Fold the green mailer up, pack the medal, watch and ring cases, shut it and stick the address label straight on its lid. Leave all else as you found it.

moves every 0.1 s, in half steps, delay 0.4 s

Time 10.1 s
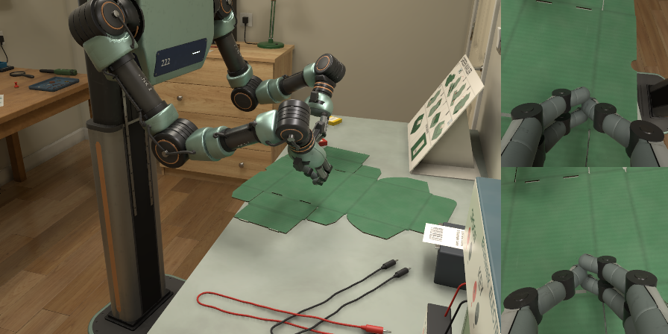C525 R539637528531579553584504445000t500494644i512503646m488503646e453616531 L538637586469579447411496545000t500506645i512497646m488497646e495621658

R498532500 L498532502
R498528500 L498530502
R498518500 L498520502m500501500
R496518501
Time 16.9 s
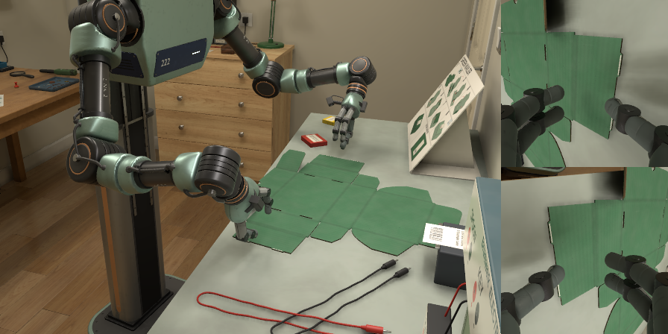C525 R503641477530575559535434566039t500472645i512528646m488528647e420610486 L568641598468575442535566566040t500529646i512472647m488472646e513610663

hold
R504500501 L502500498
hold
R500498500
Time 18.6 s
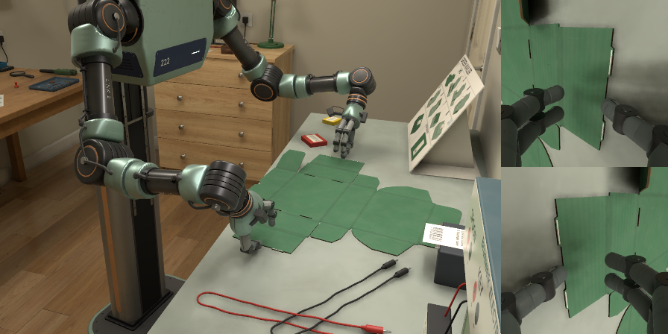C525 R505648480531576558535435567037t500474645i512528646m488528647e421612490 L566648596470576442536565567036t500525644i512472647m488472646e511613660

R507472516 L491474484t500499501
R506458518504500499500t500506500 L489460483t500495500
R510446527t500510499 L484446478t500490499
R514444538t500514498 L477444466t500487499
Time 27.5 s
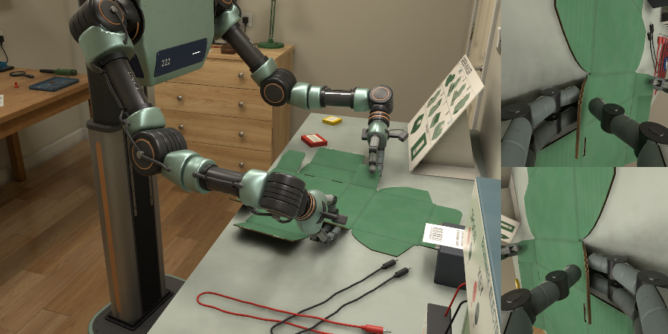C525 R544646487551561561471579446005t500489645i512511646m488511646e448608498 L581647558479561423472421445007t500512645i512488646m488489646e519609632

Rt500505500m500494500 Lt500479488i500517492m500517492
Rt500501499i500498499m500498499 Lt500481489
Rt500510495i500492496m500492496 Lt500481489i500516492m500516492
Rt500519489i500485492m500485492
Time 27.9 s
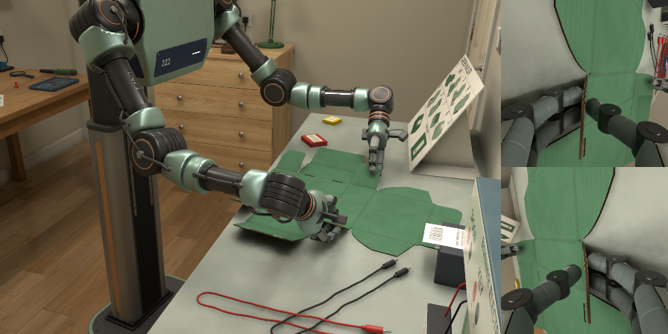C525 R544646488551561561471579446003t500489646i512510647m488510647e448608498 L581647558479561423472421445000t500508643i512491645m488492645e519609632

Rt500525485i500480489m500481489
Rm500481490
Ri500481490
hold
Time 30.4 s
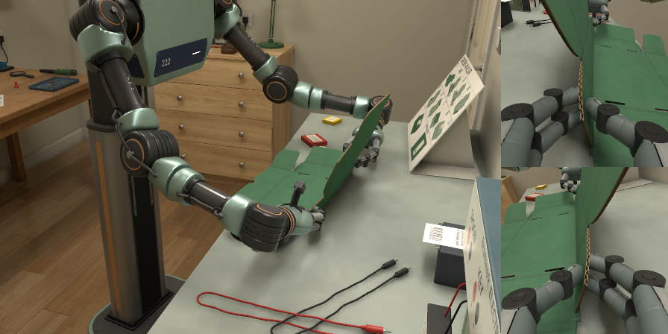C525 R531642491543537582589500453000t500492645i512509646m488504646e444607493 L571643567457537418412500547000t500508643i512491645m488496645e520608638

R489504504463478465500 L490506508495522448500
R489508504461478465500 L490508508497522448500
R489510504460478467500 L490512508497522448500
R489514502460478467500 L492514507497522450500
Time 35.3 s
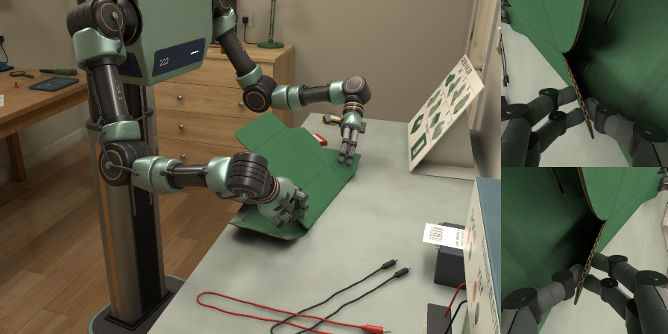C525 R524644495541566562566431529000t500493645i512512648m488505646e435615500 L564645570472566431487569571000t500506643i512487646m488494644e510616642

R505500497538526543500 L506500499512472556500
R505500497538528543500 L505498497513474554500t500480488
R507498497538528543500 L507496495515472554500
R509496498534530542500 L507496495515470552500
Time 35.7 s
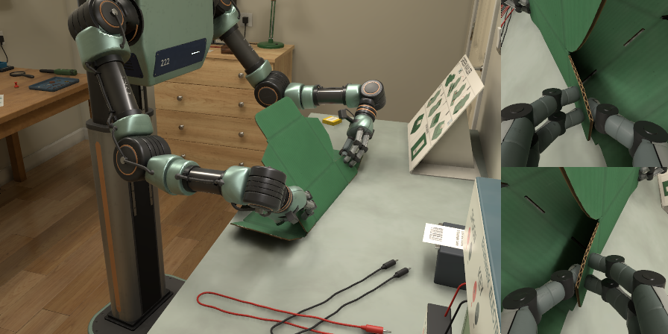C525 R526644494535560572585447503000t500493645i512510647m488505645e440612497 L566644569460560431455553572000t500507643i512489646m488493644e515612639

R503496503529536537500 L499496496512464546500
R495496513520544529500 L486496497509456533500
R487494524512548521500 L474496498508452520500
R483494529505550513500 L466496497508450512500
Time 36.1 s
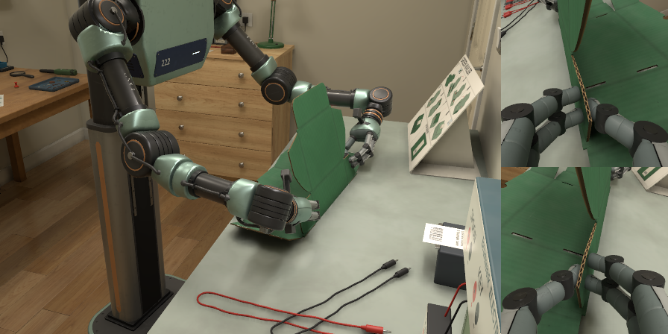C525 R528643493534547582594483471000t500493645i512510647m488505645e446607494 L568643568452547426423517561000t500507643i512490646m488494644e521608637

R486496538503548507500 L461496489505452507500
R489496549502544502500 L455496482502458502500
R496496536504522501500 L469498483500480502500
R507498508508490502500 L498498489497510505500t500478487m500515494
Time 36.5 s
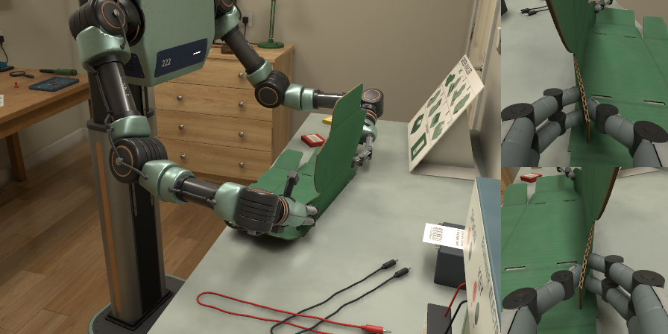C525 R527642495551546573581504441000t500493644i512510647m488505645e429616499 L566643568469545417406496533000t500506643i512489646m488494644e507617648

R518500485507470504500i500476489m500483492 L522500493496528507500
R521500480508466502500t500523486i500477489 L529500496499534506500t500479487i500517493m500514494
R513498487506472501500t500512495i500489496m500492497 L519498498499528504500t500490494i500508497m500507497
Rt500499500i500501500m500501500 Lt500501500i500498500m500499500
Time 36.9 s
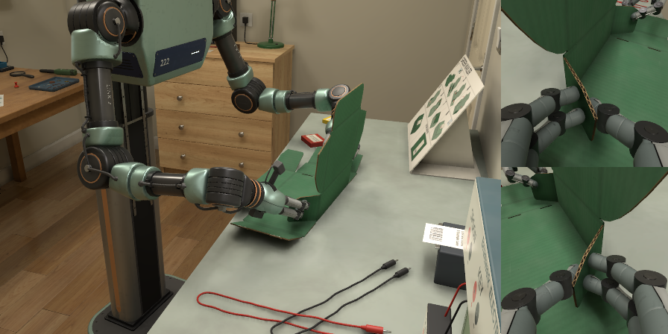C525 R524642500566547558563506423000t500491645i512511647m488505645e417621505 L560642567489547413401494509001t500508644i512488646m488494644e496622654

Rt500498500i500503500m500502500 L494496499t500502500i500497500m500498500
R496496507t500497500i500504500m500503500 L494496499498502500500t500503500i500496500m500497500
Rt500497499i500505500m500504500
Rt500497500m500504500 Lt500501500
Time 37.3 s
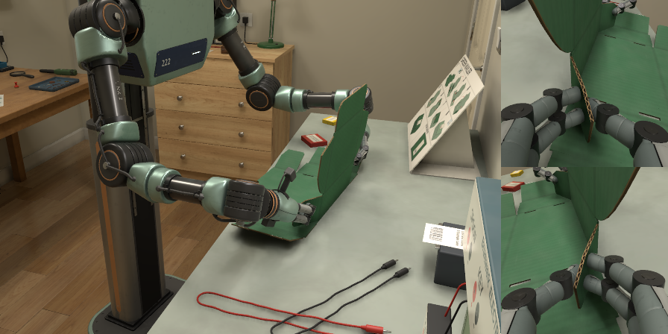C525 R527642495551546573578511438000t500491645i512510647m488505645e431615498 L566642567470546417405490529000t500508643i512489646m488494644e509616646

Rt500498500i500502500 Li500501500
L498498502t500501500i500500501m500499500
Rt500492500i500506500m500509501 Lt500509501i500494500m500492501
Rm500509501 Li500494500m500490502
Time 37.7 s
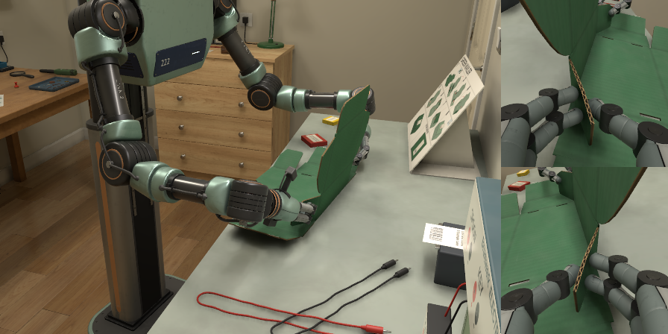C525 R527642496551546573578510439007t500487645i512514647m488509645e432616499 L565642567469545417405490530006t500511644i512485646m488491644e509616646

Rm500508501 Lt500508501i500495500m500491502
Lt500504501
Ri500500499 Lm500497501
hold
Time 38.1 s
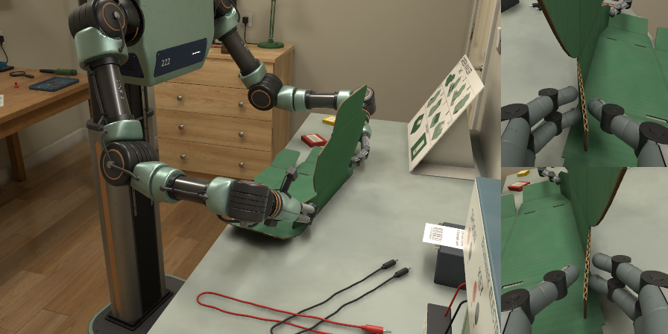C525 R527642496551546573578511439017t500482645i512518647m488514645e432616499 L565642567469545417405490530014t500516644i512483646m488487645e509616646

R488498489500498500500 L500498516500502500500t500501500
R473496474500494498500m500501500 L506498538500506500500
R463496463502492498500 L507496551500508502500
R462496461502490500500 L509496553498510502500
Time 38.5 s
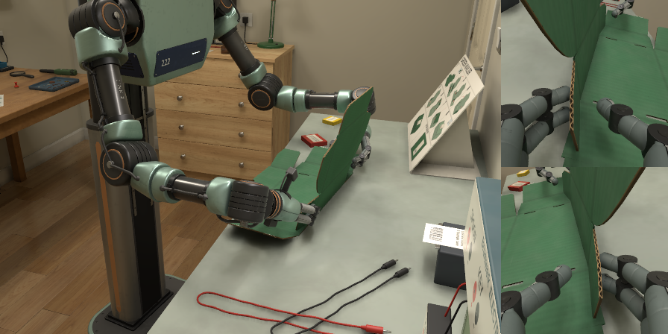C525 R527642496551546573578511439025t500478645i512521647m488520646e432616499 L565642567469545417405490530025t500521645i512480646m488480646e509616646

R472496471500492500500 L505498540
R488498489 L500498518
hold
R498498502
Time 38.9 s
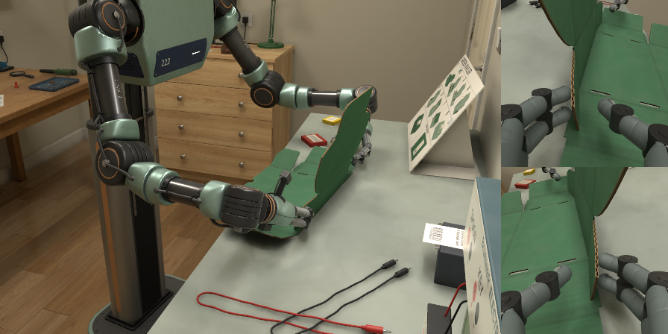C525 R523642491548545575581511442025t500478645i512521646m488521646e430614495 L566642574465545418406490534026t500522645i512479646m488479647e511614649

hold
hold
R494498501497500497500 L497496503499502494500
R469494501478496479500 L483492523495506468500
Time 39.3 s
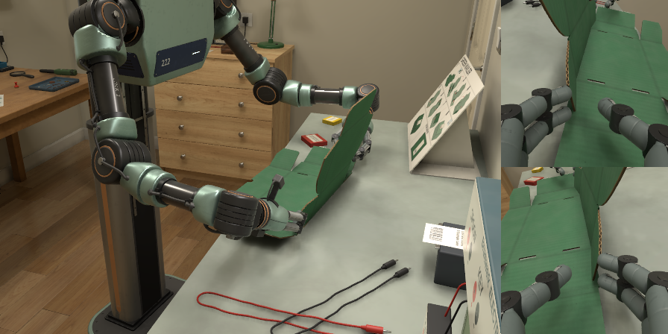C525 R519641488546545577583511445025t500478645i512521646m488521646e429612492 L567642579463544418407490536026t500522645i512479646m488479647e513613652

R444488502456492458500 L464488543491510441500
R425482508443486444500 L447482554488516424500
R420480517439480442500 L441480553489522418500
R425484524437472443500 L437484545490530416500
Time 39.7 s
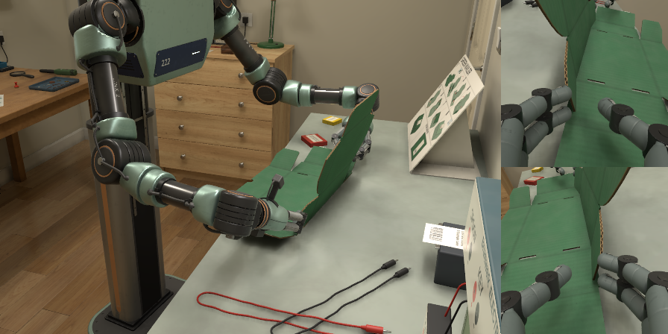C525 R518642487547546576583507445025t500478645i512521646m488521646e425613492 L567641579464545418407494537026t500522645i512479646m488479647e511614655

R430490532436464445500 L433488536490538416500
R431496542440456448500 L428496529491544420500
R431500554444452449500 L421500526491548422500
R428504568447448445500 L411504523488552424500
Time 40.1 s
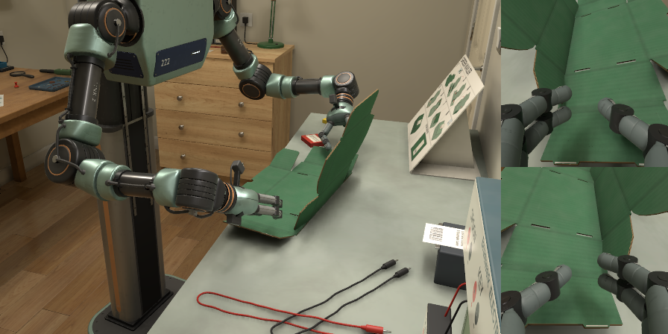C525 R503639490559555560581453464025t500478645i512521646m488521646e394610489 L556639590482554418426547548026t500522645i512479646m488479647e496612680

R427508578451444444500 L402508517485554427500i500501500m500501500
R449516573462454457500t500502500i500499500m500499500 L416516500487544446500t500498500m500502500
R483524560480474477500t500506498i500495499m500496499 L443526479492526472500t500494499i500504499m500505499
R507530551494490490500t500501500i500499500m500499500 L465532466496512489500t500499500i500501500m500501500
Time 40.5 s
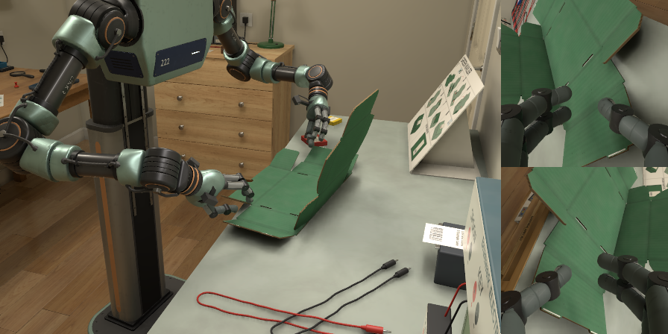C525 R488638500562557554558420518025t500478645i512521646m488521646e372594484 L541638597488556418484580558026t500522645i512479646m488479647e488599700

R519532543498498498500t500508498i500494499m500494499 L476532460t500493498i500506498m500506498
R516524530t500501501i500498501m500498501 L484524470t500498501i500503501m500502501
R507510514t500504499i500496499m500497499 L492510488500500500500t500494498i500504499m500504499
Rt500512495i500489496m500490496 L498500500t500487495i500510497m500510497
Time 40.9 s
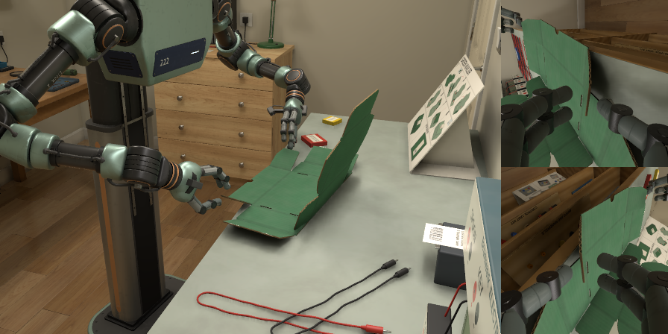C525 R480642514561554558528417548022t500480645i512520646m488520646e367595489 L526642597485554417525583550022t500520645i512481646m488481646e480599702

Rt500502499i500498499m500498499 Lt500501501i500500501m500500501
Rt500506498i500495499m500495499 Lt500503502i500499501m500499501
Rt500510496i500492498m500491498 Lt500499501i500502500m500502500
Rt500514494i500489496m500488496 Lt500490496i500508497m500508497
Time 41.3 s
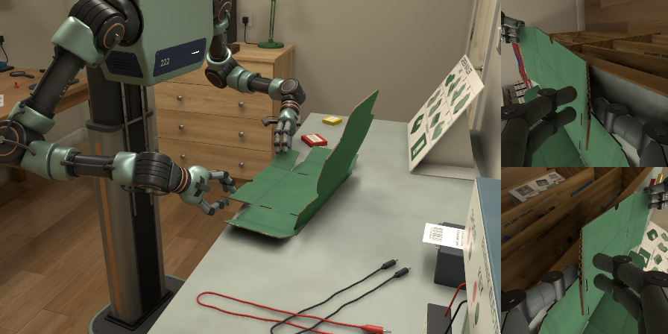C525 R483647520561554558527417549013t500485644i512515646m488516645e370608503 L522647590484554417527583549012t500514644i512485646m488486646e472610692

Ri500490496 Lt500502501i500499501m500499501
Rt500513494i500488495m500489496 Lt500499500i500501500m500501500
Lt500494498i500505499m500505499
Lt500488495i500509496m500509496
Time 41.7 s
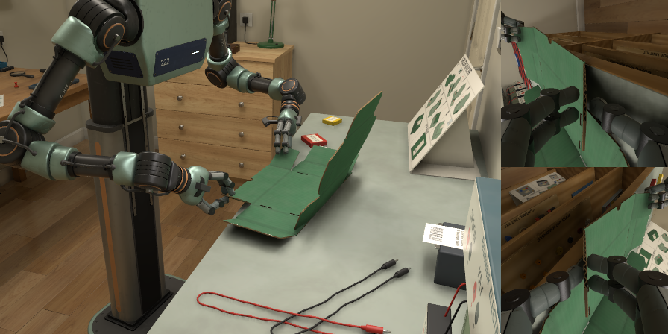C525 R483647520561554558527417549000t500493641i512509644m488509644e370608503 L522647590484554417527583549006t500511644i512489645m488489646e472610692

Lt500491496i500508497m500508497
Rt500516492i500486494m500486494 Lt500484491i500514494m500514494
Rt500517491i500485494 Lt500481489i500516493m500516493
Ri500484493m500485493 Lt500480489
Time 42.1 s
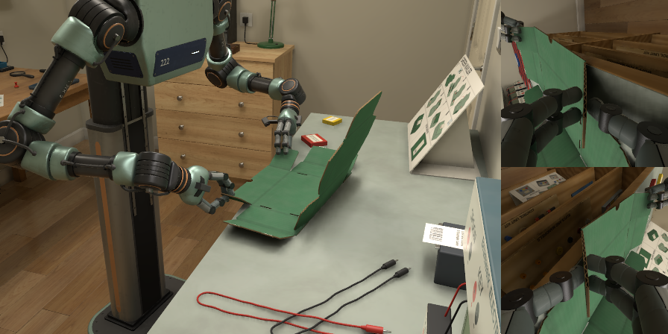C525 R483647520561554558527417549000t500494642i512508644m488508644e370608503 L522647591484554417527583549000t500508643i512491645m488492645e472610692

Rt500518490m500484493
Li500516492m500516492
Ri500484492
hold
hold
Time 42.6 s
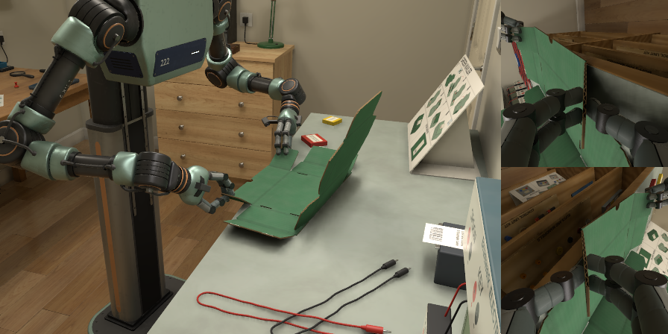C525 R483647520561554558527417549000t500494642i512508645m488508645e370608503 L522647590484554417527583549000t500507643i512493645m488493645e472610692

R508492502515500518500 L509492504505498522500
R517484506531502536500 L519484506510498545500
R525484506536502541500 L523484505513498554500
R525486506538504541500 L525486506512496556500
R523486505538504543500 L523488507513494554500
